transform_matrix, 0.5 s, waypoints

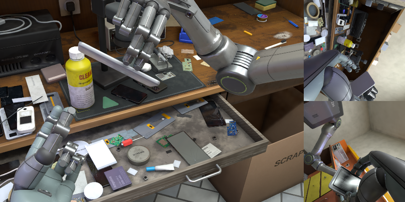R 578 -113 434, 17 73 -66, -44 66 61, 54, tips 17 22 147, 28 91 149, 8 95 149, -12 51 67, -26 49 61. L 632 34 402, -14 -78 62, -55 58 60, 86, tips 18 -4 148, 28 -108 149, 8 -108 149, -12 -48 78, -25 -47 71. Camera 368 378 749, 26 -75 -60, -94 -34 2
right matrix: -0.883 -0.438 0.170 0.578 -0.186 0.658 0.730 -0.113 -0.431 0.612 -0.662 0.434; gripper: 0.054; thumb: 0.017 0.022 0.147; index: 0.028 0.091 0.149; middle: 0.008 0.095 0.149; ring: -0.012 0.051 0.067; little: -0.026 0.049 0.061
left matrix: 0.825 -0.548 -0.140 0.632 0.253 0.579 -0.776 0.034 0.506 0.604 0.616 0.402; gripper: 0.086; thumb: 0.018 -0.004 0.148; index: 0.028 -0.108 0.149; middle: 0.008 -0.108 0.149; ring: -0.012 -0.048 0.078; little: -0.025 -0.047 0.071

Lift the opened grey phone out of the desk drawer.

right matrix: -0.835 -0.534 0.136 0.602 -0.241 0.575 0.782 -0.027 -0.495 0.620 -0.609 0.433; gripper: 0.039; thumb: 0.020 0.046 0.142; index: 0.027 0.082 0.148; middle: 0.007 0.081 0.146; ring: -0.013 0.051 0.067; little: -0.025 0.049 0.062
left matrix: 0.825 -0.548 -0.140 0.632 0.252 0.578 -0.776 0.035 0.506 0.605 0.614 0.402
